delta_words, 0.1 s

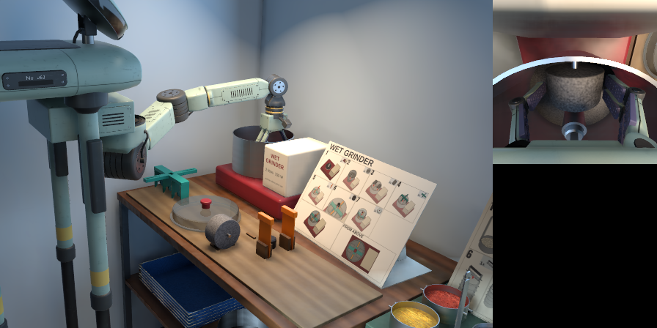R 113 560 1752, 0 100 0, -82 -1 -58, 97. Base. Camera 1479, 1 33 95, 100 -4 0

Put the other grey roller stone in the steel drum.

R up 48 open 9 B500500500
